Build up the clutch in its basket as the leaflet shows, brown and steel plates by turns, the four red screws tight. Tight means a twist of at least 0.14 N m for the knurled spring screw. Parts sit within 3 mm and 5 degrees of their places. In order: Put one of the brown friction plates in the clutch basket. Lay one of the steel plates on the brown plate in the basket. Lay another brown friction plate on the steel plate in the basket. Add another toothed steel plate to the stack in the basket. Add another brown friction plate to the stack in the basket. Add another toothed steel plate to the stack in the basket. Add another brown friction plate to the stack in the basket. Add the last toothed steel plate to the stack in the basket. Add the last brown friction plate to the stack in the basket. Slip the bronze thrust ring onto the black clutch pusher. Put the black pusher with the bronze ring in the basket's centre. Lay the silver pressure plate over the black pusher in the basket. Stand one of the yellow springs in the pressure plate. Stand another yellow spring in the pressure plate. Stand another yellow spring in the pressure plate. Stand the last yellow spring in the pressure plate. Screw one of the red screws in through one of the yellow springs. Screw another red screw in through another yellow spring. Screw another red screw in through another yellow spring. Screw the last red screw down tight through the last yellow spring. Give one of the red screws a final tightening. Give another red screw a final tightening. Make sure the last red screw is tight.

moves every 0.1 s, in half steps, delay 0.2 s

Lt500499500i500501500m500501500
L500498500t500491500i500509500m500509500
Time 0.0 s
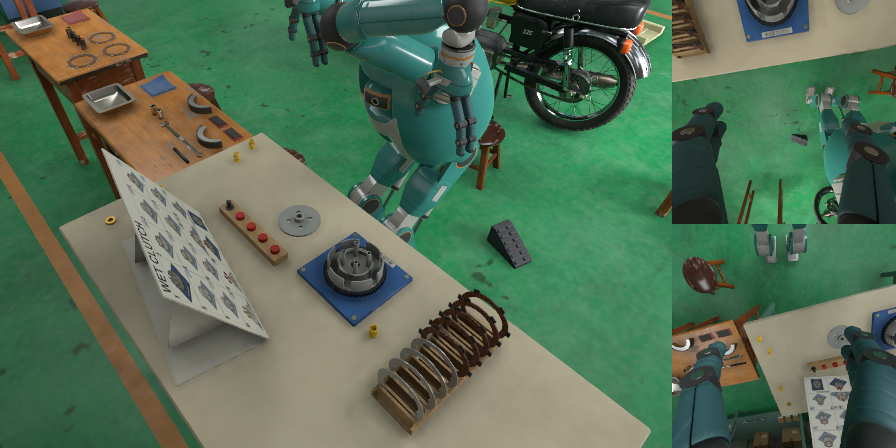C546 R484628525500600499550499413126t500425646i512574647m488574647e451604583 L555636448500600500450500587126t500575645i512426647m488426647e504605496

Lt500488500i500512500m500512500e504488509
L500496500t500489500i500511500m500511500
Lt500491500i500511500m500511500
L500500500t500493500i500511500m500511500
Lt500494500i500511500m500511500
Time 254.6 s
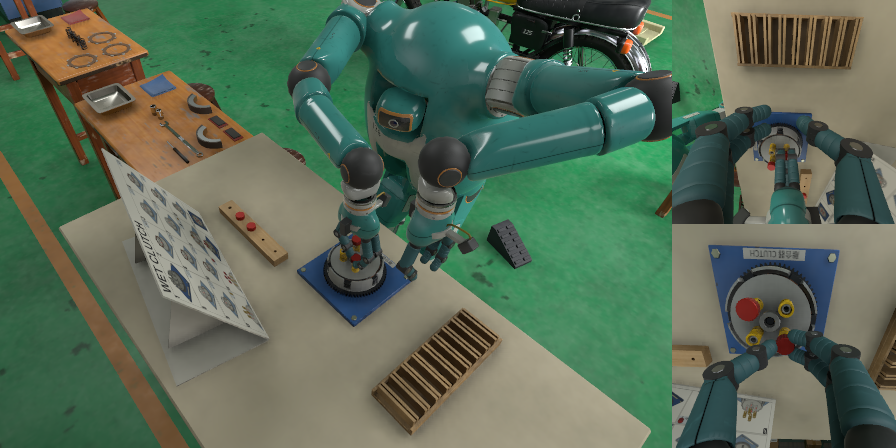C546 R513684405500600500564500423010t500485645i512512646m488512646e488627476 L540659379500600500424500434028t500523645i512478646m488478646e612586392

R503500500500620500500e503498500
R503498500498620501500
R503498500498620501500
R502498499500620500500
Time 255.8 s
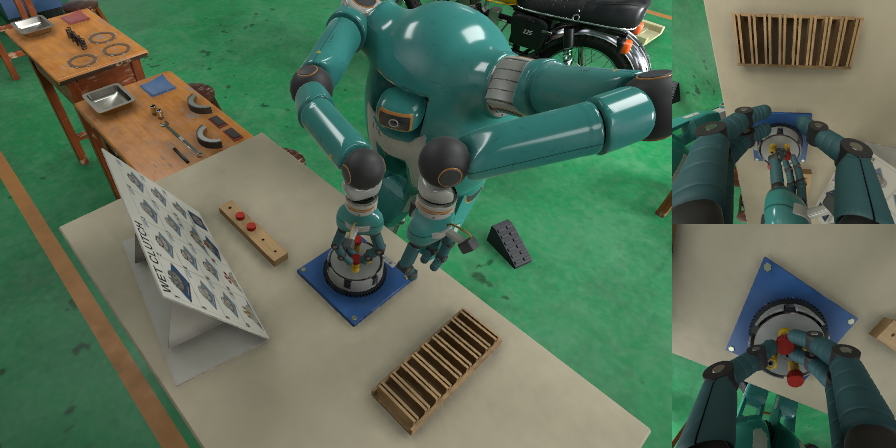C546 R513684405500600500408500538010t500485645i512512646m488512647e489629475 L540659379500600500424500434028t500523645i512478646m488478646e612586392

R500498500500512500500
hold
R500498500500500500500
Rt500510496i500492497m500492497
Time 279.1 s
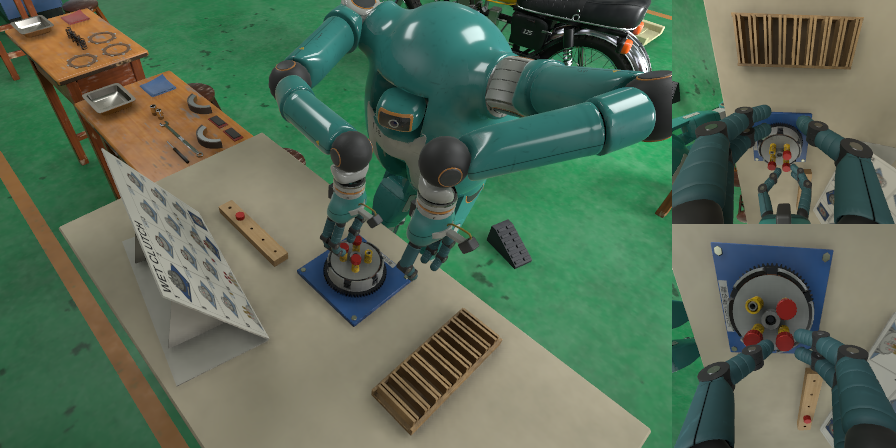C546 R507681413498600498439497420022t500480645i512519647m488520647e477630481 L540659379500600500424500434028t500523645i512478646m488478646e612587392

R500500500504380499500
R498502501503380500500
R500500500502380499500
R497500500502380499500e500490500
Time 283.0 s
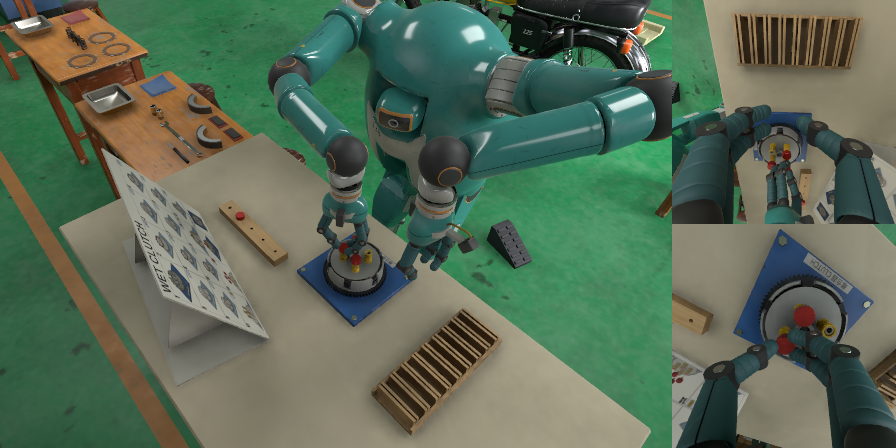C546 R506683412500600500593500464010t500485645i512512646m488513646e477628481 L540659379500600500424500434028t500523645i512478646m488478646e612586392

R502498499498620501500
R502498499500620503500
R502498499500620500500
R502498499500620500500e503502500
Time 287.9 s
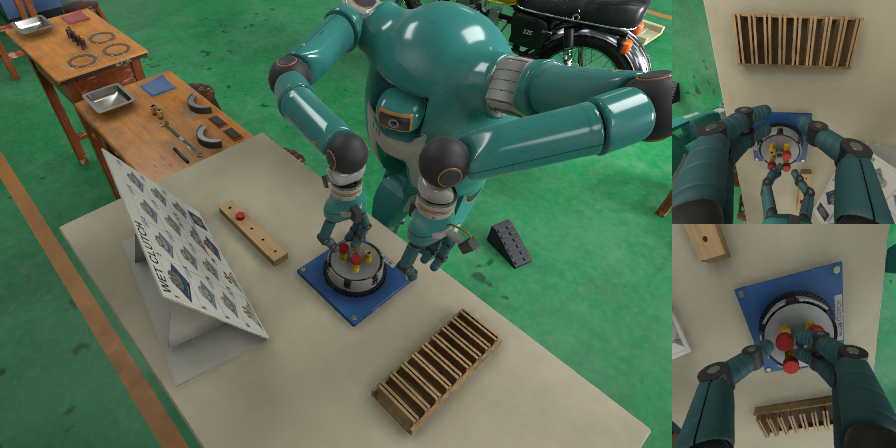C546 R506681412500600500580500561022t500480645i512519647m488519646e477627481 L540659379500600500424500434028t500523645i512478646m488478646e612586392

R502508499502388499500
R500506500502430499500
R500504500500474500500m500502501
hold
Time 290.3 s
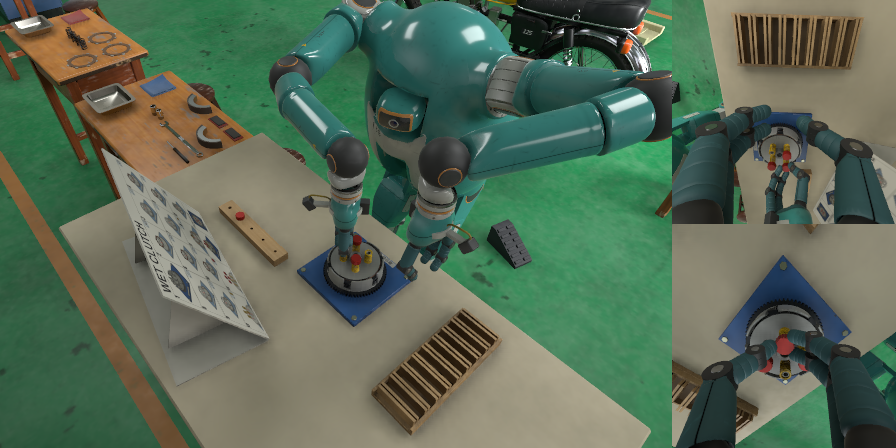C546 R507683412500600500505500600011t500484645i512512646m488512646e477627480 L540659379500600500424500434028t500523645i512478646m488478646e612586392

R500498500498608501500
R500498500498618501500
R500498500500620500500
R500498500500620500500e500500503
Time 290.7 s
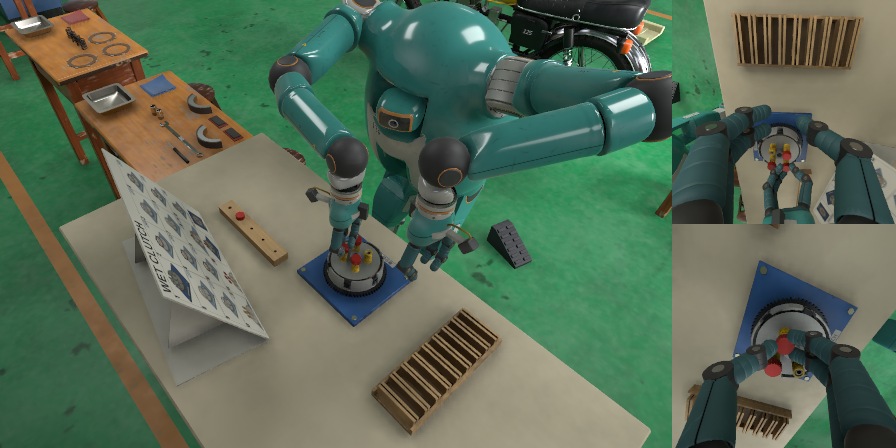C546 R507683412500600500549500587010t500484645i512512646m488512646e477627480 L540659379500600500424500434028t500523645i512478646m488478646e612587392

R501498502498620501500
R501498502498620501500
R500498500500620500500
R500498500500620500500e502500499
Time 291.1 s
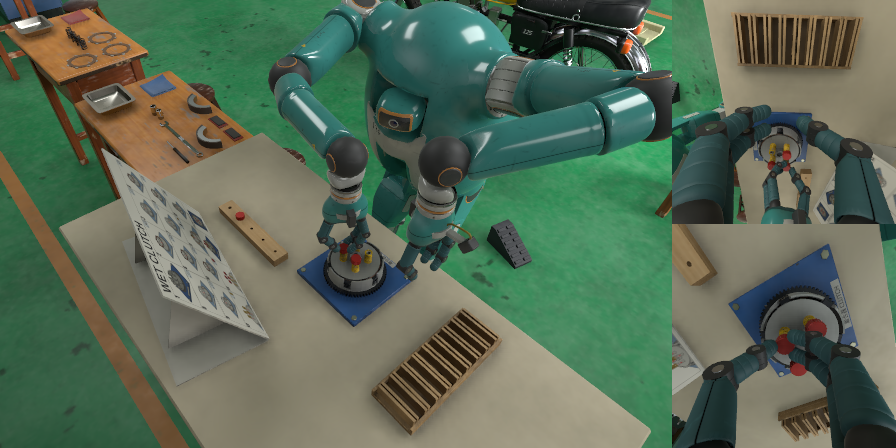C546 R506683412500600500598500518010t500484645i512512646m488512646e477628481 L540659379500600500424500434028t500523645i512478646m488478646e612586392

R500498500500620500500
R500498500498620501500
R502498499498620501500
R502498499500620500500e502500499
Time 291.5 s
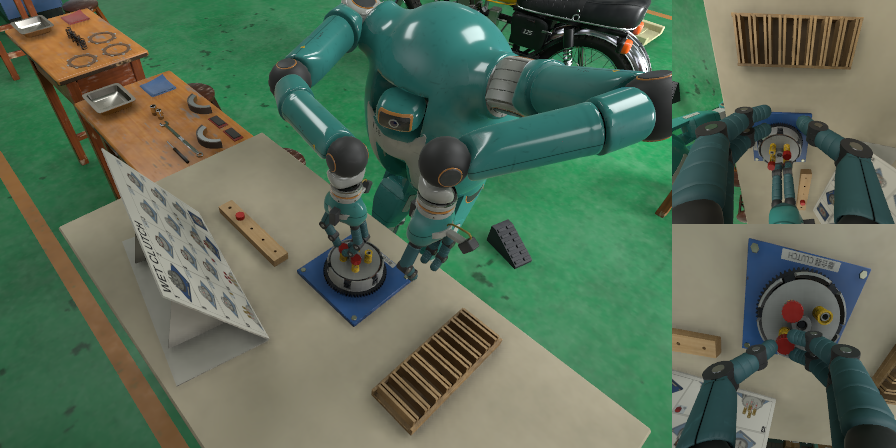C546 R507683412500600500576500435010t500484645i512512646m488512646e477629481 L540659379500600500424500434028t500523645i512478646m488478646e612586392

R502498499500620500500
R502498499500620500500
R502498499498620501500
R502498499498618501500e502502499
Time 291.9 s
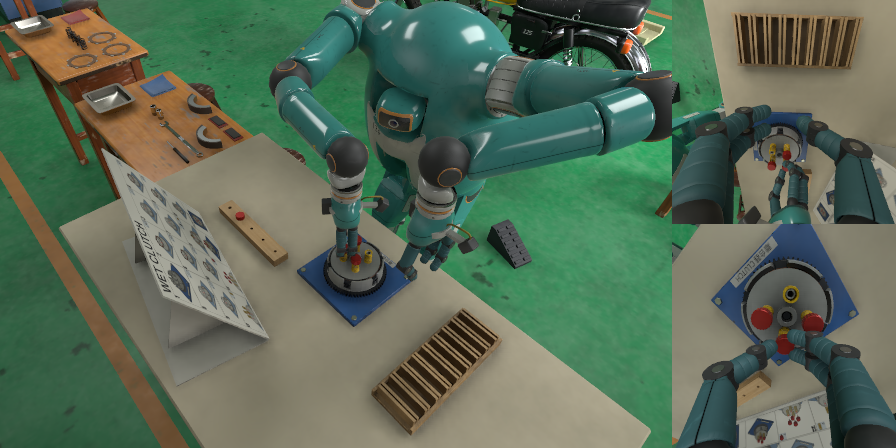C546 R507683412500600500498500400010t500484645i512511646m488512646e477630481 L540659379500600500424500434028t500523645i512478646m488478646e612587392

R502498499500620500500
R500496500500620500500
R500498500500620500500
R500498500498620501500e502504499
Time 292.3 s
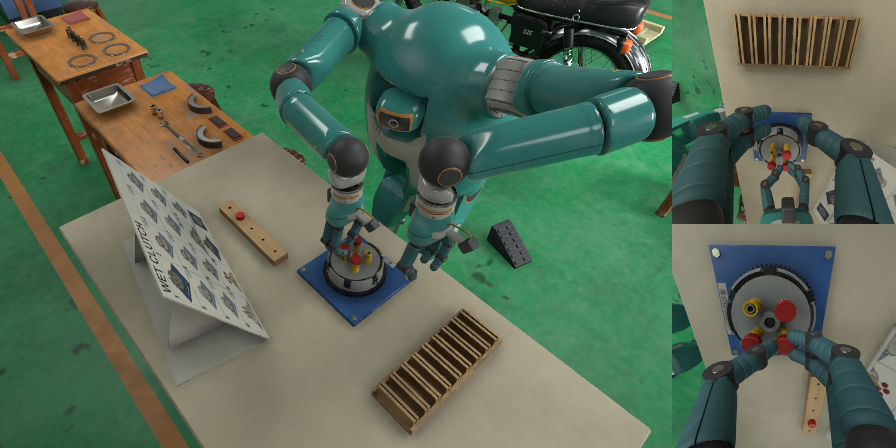C546 R507683412500600500421500438010t500484645i512512646m488512646e478631481 L540659379500600500424500434028t500523645i512478646m488478646e612586392

R500496500500620503500
R500496500500620500500
R500498500500594500500
R500496500500546500500
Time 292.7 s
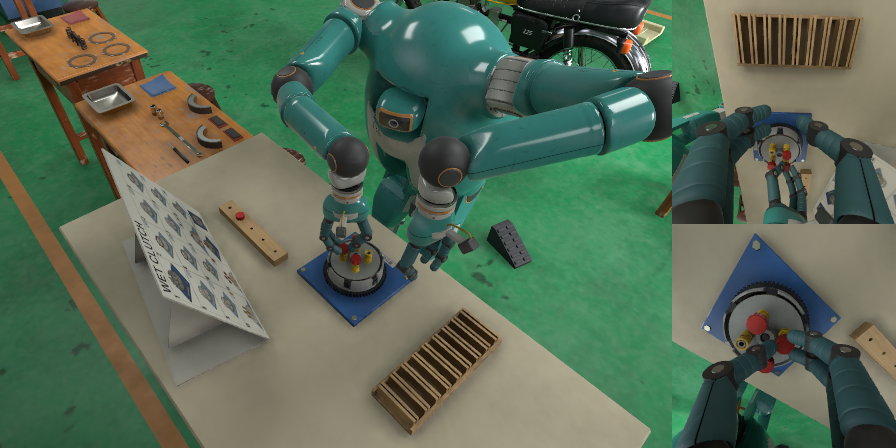C546 R507683412500600500402500521010t500484645i512512646m488512646e478633481 L540659379500600500424500434028t500523645i512478646m488478646e612586392

R500496500500512500500
hold
hold
hold
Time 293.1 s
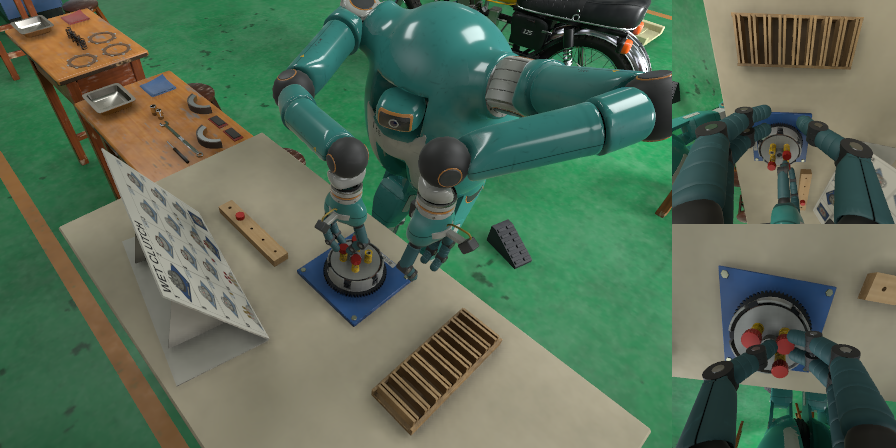C546 R507683412500600500420500560010t500484645i512512646m488512646e479635481 L540659379500600500424500434028t500523645i512478646m488478646e612586392

hold
R501494502t500520491i500486495m500485494
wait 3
R500490500t500515493i500489495m500488495
R500488500t500505498i500496499m500496499
R500486500t500499500i500501500m500501500
R501486502500492500500t500497500i500502500m500502500
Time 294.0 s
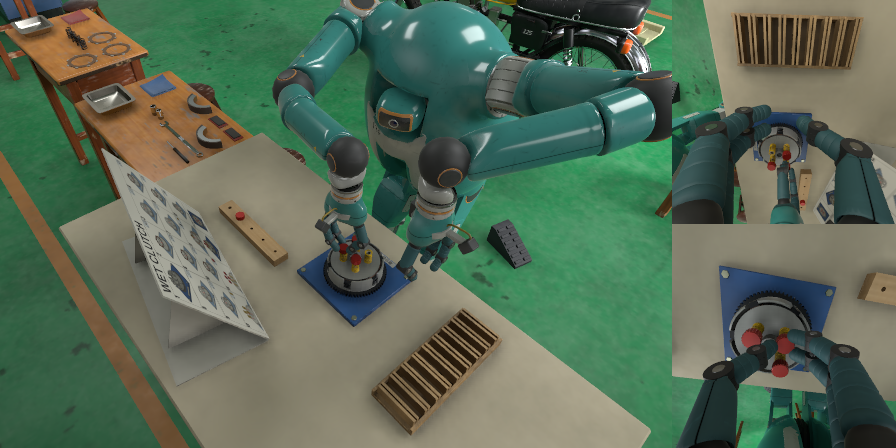C546 R507683412500600500420500560010t500485645i512512647m488513647e479634481 L540659379500600501424500434028t500523645i512478646m488478646e612586392

R501498502500452500500t500493501i500506500m500505500e497490500
R500502500500406500500i500508500m500507500
R498500501500384500500
R500500503502380499500
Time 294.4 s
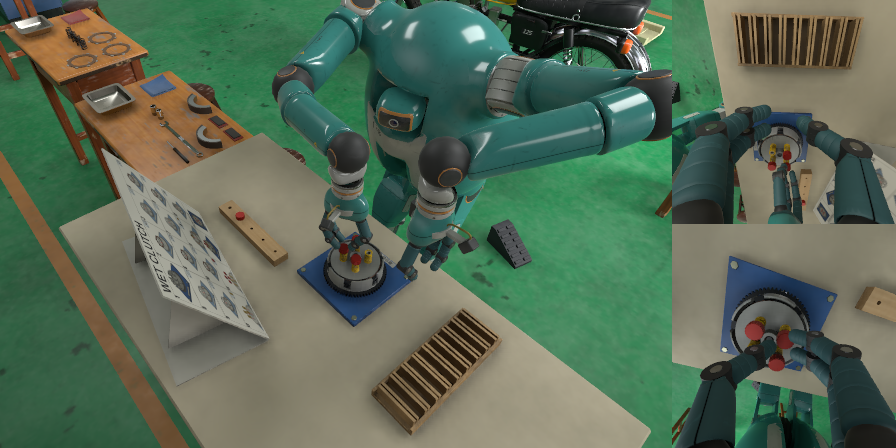C546 R507681412500600499408500539015t500482645i512514646m488515646e478633481 L540659379500600500424500434028t500523645i512478646m488478646e611586392

R500500500502380499500
R499500498500380500500t500499501e497488500
R500500500500380500500
R498500501500380500500
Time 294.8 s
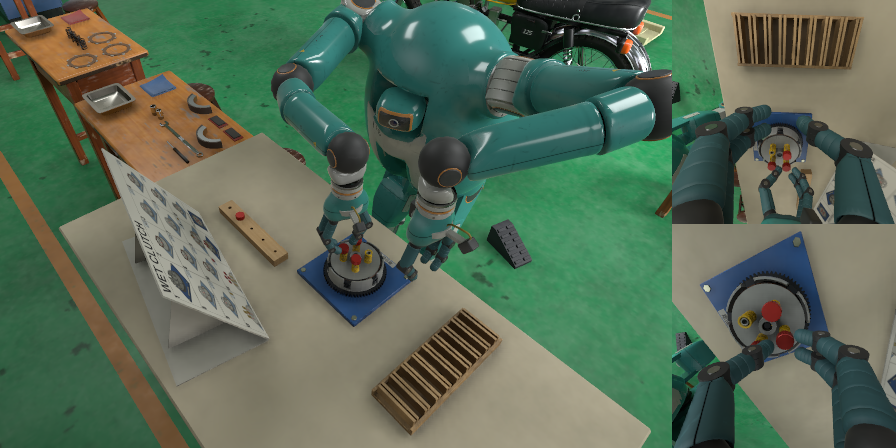C546 R507681412500600500411500453022t500480645i512519646m488519646e478631481 L540659379500600500424500434028t500523645i512478646m488478646e611586392

R498500501500378500500
R498500501502378499500
R500500500502380499500e497488500
R500500500500380500500
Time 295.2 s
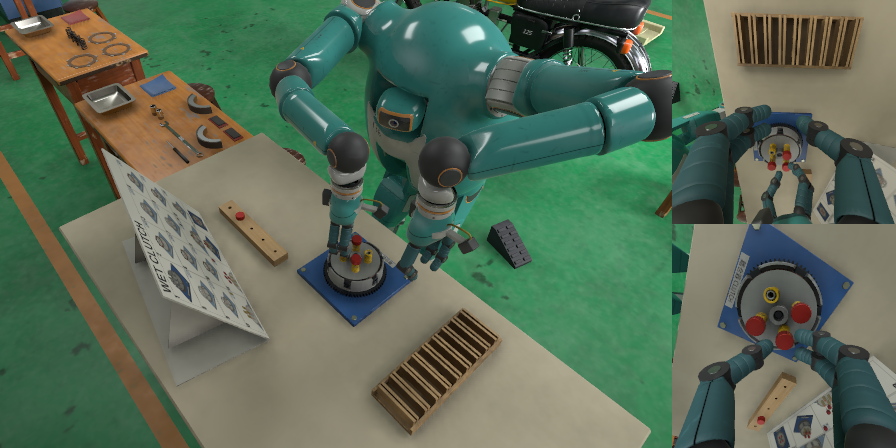C546 R507681412500600500481500402023t500479646i512520646m488519646e477630481 L540659379500600500424500434028t500523645i512478646m488478646e612586392

R500498500500380500500
R498498501502380499500
R497500500502380499500
R499500498500380500500
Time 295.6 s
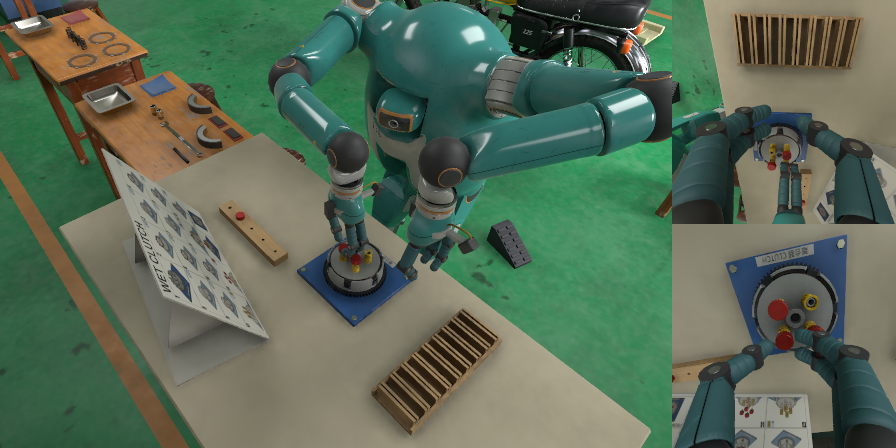C546 R507681412500600500564500423023t500479646i512520646m488519646e477628481 L540659379500600500424500434028t500523645i512478646m488478646e612587392

R499500498500378500500e500490500
R500500500500378500500
R499502498502380499500
R500506500502380499500
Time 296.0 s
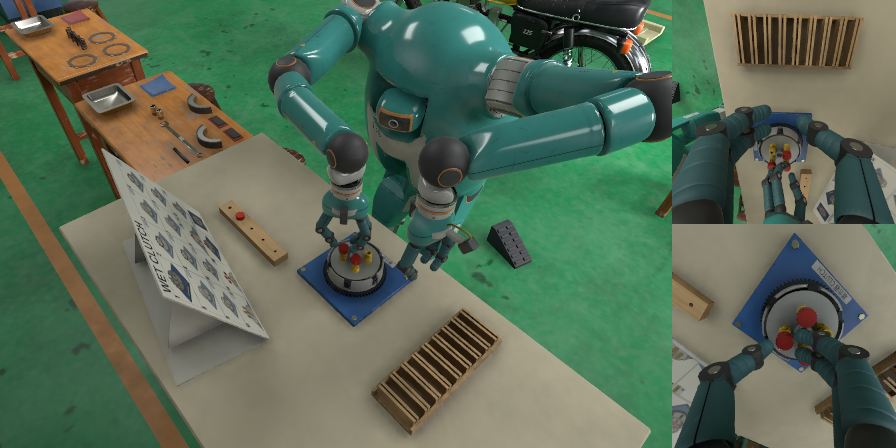C546 R506681412500600500600500501023t500479646i512520646m488519646e477627481 L540659379500600500424500434028t500523645i512478646m488478646e612587392

R502508499500380500500
R502508499500388500500e500496500
R500506500500428500500
hold
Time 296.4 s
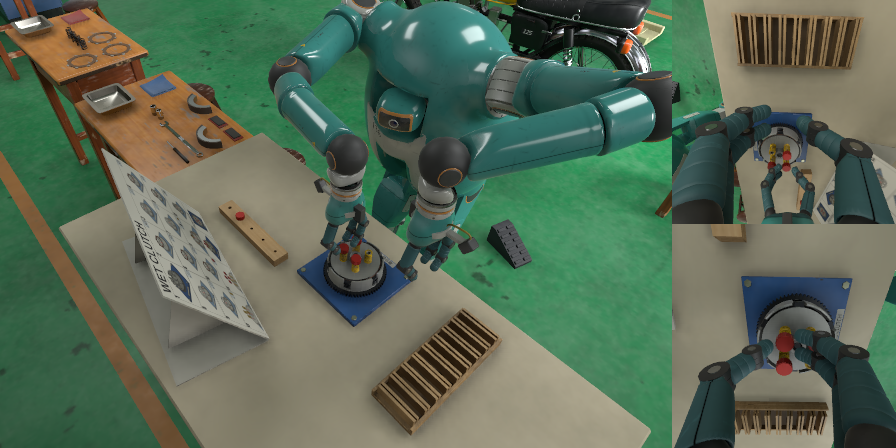C546 R507682412500600500563500578023t500479646i512520646m488519646e477627481 L540659379500600500424500434028t500523645i512478646m488478646e612587392

R500500500500496500500
hold
hold
Rm500502501
hold
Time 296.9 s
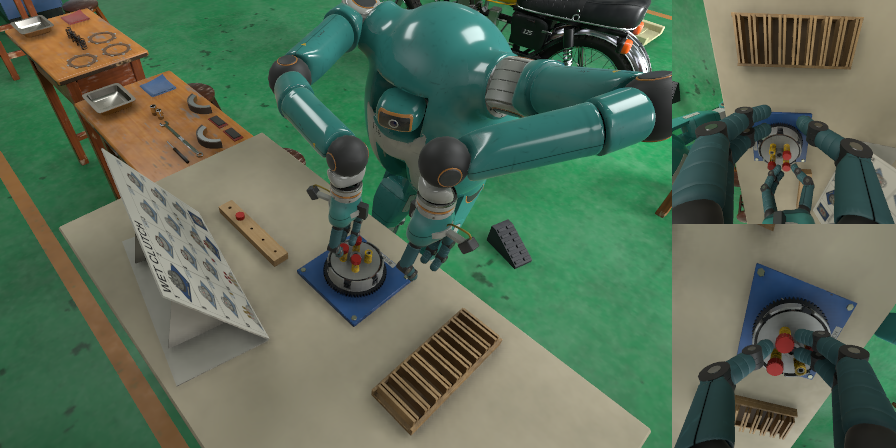C546 R506682412500600500545500589022t500479646i512520646m488519646e477627480 L540659379500600500424500434028t500523645i512478646m488478646e612587392

R500502500
R500504500
hold
Rm500502501
hold
Rm500503501
Rt500506500i500495500m500496500
Rm500495500
Rt500506500
Rt500501500i500495500m500495500
Ri500495500m500499500
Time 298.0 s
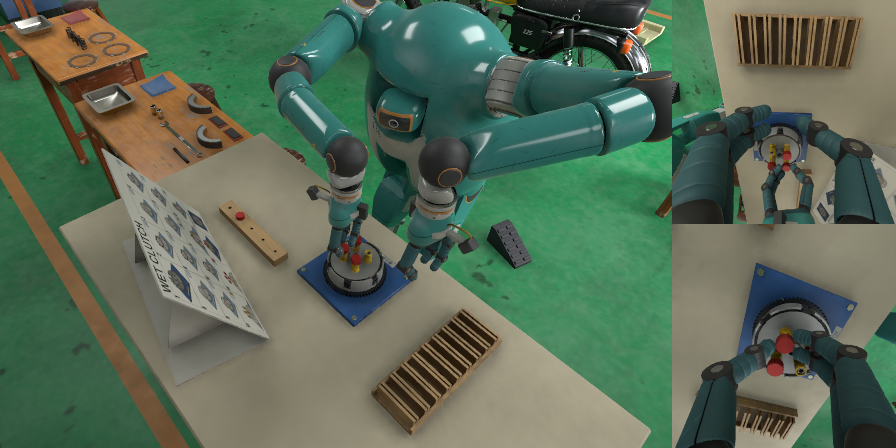C546 R506683412500600500545500589016t500483646i512517647m488516647e477627480 L540659379500600500424500434028t500523645i512478646m488478646e612587392

Ri500495500
Rt500507498i500498499m500496499
Rt500515494i500493496m500490496
Rt500518492i500490495m500487495
hold
R501500502500526500500i500489496
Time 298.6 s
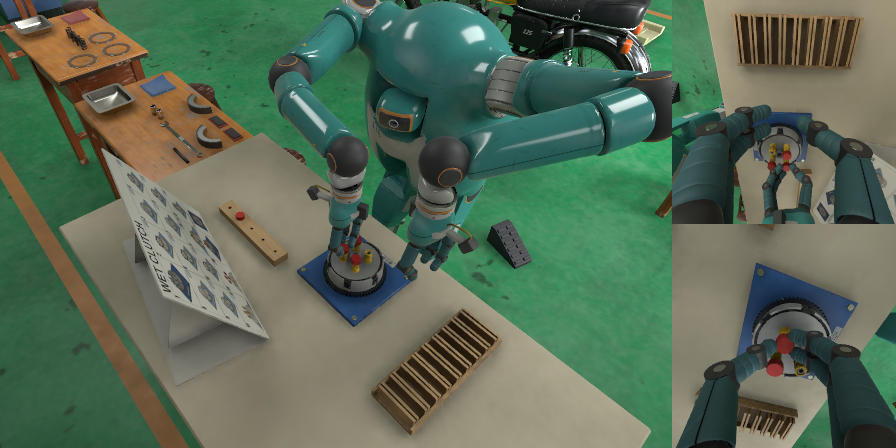C546 R506683412500600500545500589012t500484646i512513647m488514647e477627480 L540659379500600500424500434028t500523645i512478646m488478646e612587392

R501500502500574500500t500517493m500487495
R501500502500608500500t500518492i500488495m500486494
R501500502500618500500t500520491i500487495m500485494e498502501
R501500502500620500500t500522490i500485494m500483493
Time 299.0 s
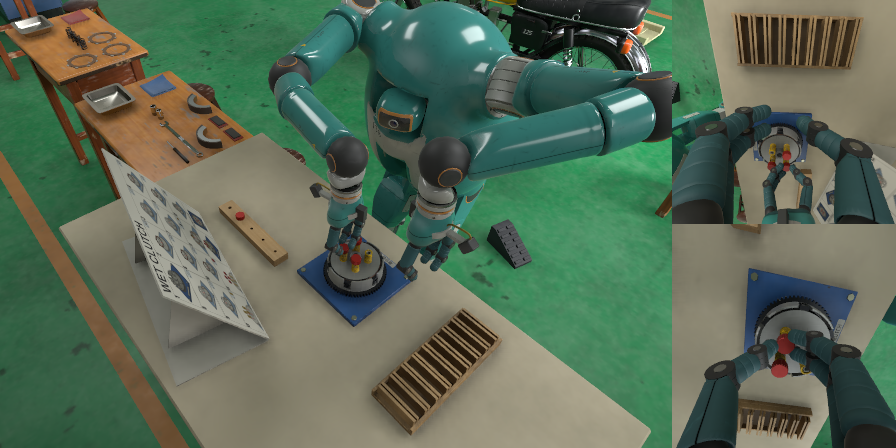C546 R506683412500600500565500576010t500485645i512513646m488513647e477628480 L540659379500600500424500434028t500523645i512478646m488478646e612587392

R501500502498620501500
R503500500498620501500
R503500500500620500500e503500500
R503500500500620500500
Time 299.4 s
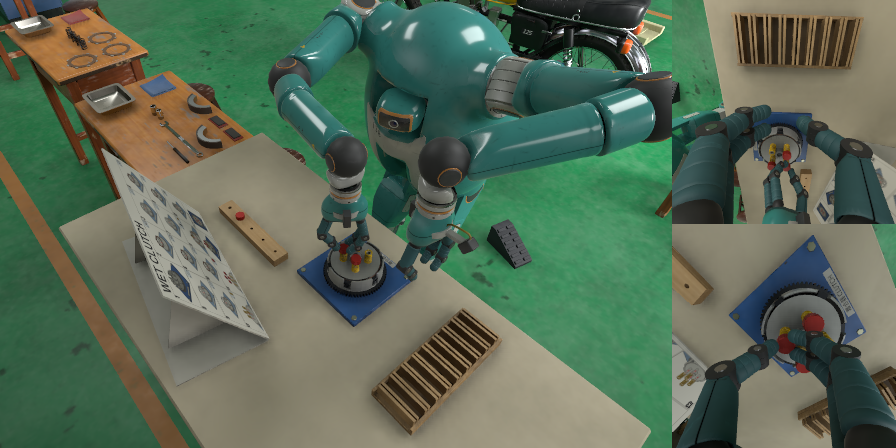C546 R506683412500600500600500498010t500486645i512512646m488513646e477629481 L540659379500600500424500434028t500523645i512478646m488478646e612587392

R503500500500620500500
R502500499498622501500
R502500499498622501500e500504500
R502500499498620501500
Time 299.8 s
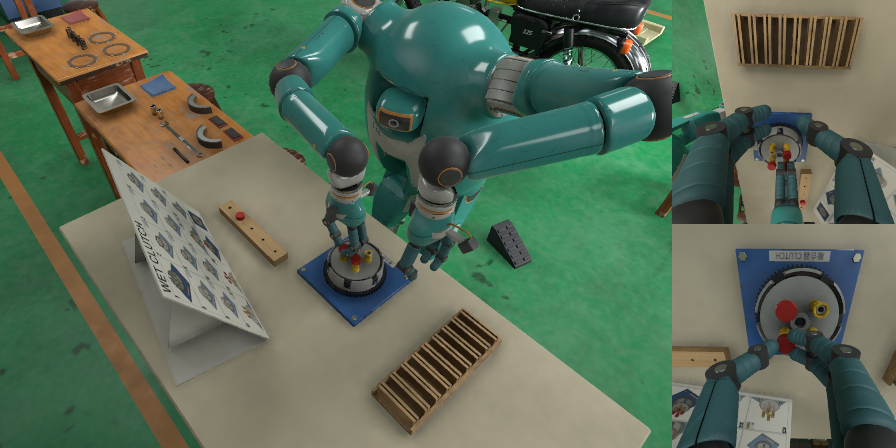C546 R506683413500600500562500421010t500486645i512512646m488513646e477629481 L540659379500600500424500434028t500523645i512478646m488478646e612586392

R502498499498620501500
R500500497500620500500
R500500497500622500500e502502499
R500500497498622501500
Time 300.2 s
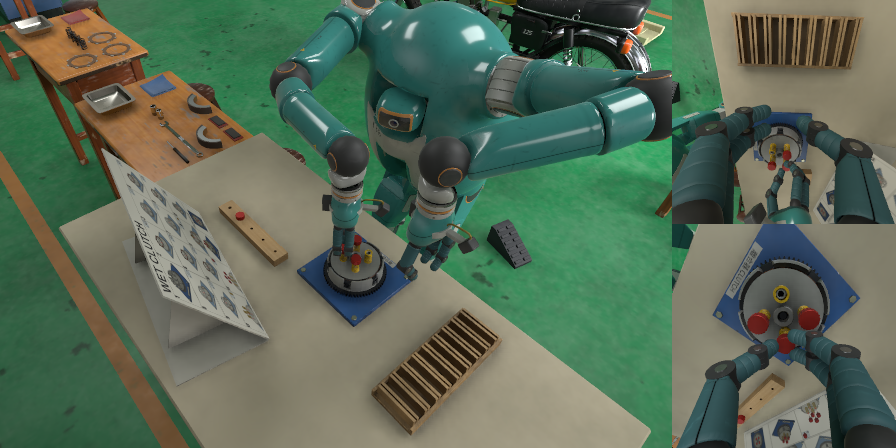C546 R507683413500600500478500403010t500486645i512512646m488513647e477631481 L540659379500600500424500434028t500523645i512478646m488478646e612586392

R500500497498620501500
R499498498498620501500
R499498498500622500500
R499500498500622500500e504504499
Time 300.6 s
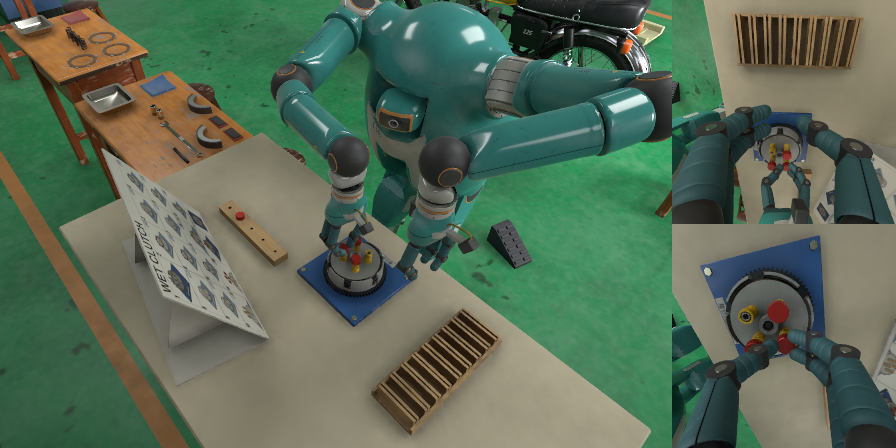C546 R507683412500600500410500456010t500486645i512512646m488513647e478632481 L540659379500600500424500434028t500523645i512478646m488478646e612587392

R499500498500620503500
R498498501500594503500
R498500501500548500500
hold
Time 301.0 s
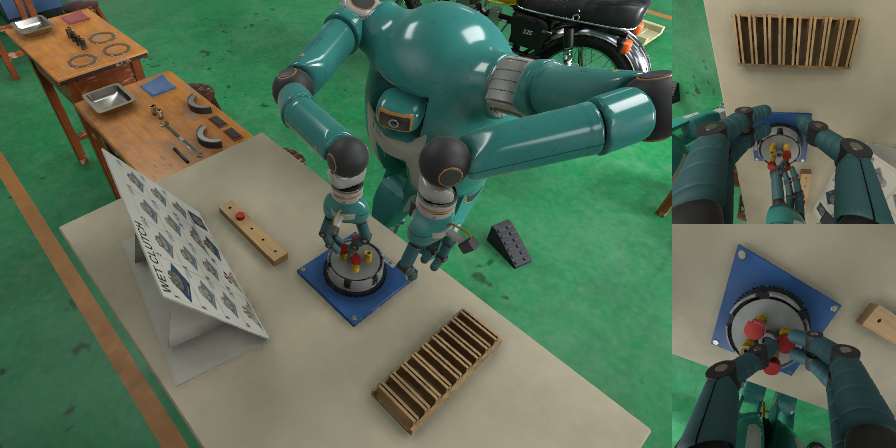C546 R507683412500600500409500542010t500486645i512512646m488513647e479634480 L540659379500600500424500434028t500523645i512478646m488478646e612586392

hold
R500494500t500516493i500488495m500487495
R500492500t500506498i500496499m500496499
R501490502t500499500i500501500m500501500
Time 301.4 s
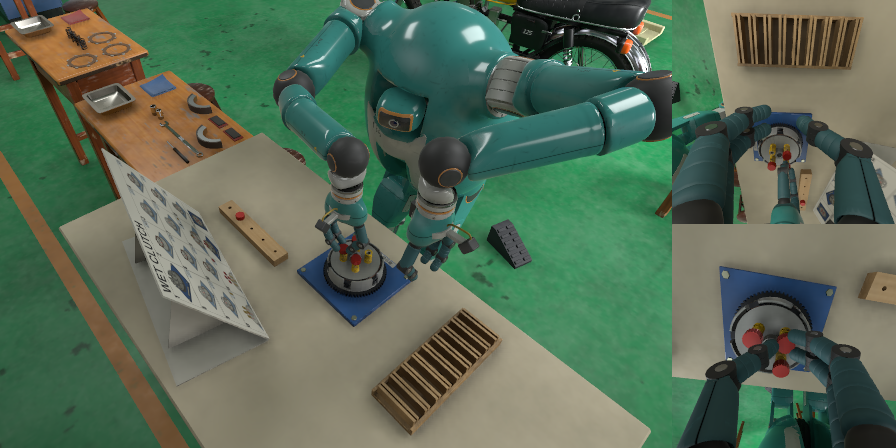C546 R507683412500600500420500560010t500486646i512512646m488513647e479635481 L540659379500600500424500434028t500523645i512478646m488478646e612586392

R500488503500492500500t500498500i500502500m500502500
R500494503500450500500t500496500i500504500m500504500
R500500500500406500500t500494500i500506500m500506500
R502502499502386499500i500505500e497486500
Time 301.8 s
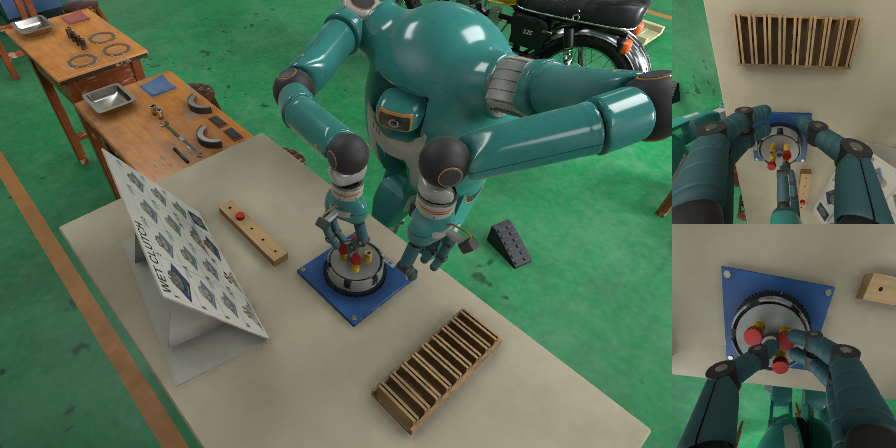C546 R507681412500600500419500559010t500486645i512513646m488514647e479634480 L540659379500600500424500434028t500523645i512478646m488478646e612586392

R500500500502382499500
R498500501500380500500i500502500
R500500500500380500500
R500500500502380499500
